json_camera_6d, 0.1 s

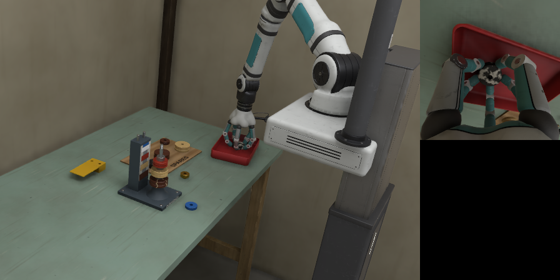R 113 16 1881, -12 90 41, -79 17 -59, 45, tips 0 -31 146, 29 -10 146, 18 24 146, -18 25 146, -28 -9 146. Camera 789, 12 -90 -41
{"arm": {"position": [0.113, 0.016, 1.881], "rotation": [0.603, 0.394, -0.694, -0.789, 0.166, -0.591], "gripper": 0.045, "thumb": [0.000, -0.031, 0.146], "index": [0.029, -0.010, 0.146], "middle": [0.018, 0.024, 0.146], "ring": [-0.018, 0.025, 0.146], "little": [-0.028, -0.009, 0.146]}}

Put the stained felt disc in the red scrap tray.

{"arm": {"position": [0.113, 0.016, 1.881], "rotation": [0.623, 0.388, -0.679, -0.773, 0.176, -0.609], "gripper": 0.046, "thumb": [0.000, -0.032, 0.146], "index": [0.030, -0.010, 0.146], "middle": [0.018, 0.025, 0.146], "ring": [-0.018, 0.026, 0.146], "little": [-0.029, -0.009, 0.146]}}
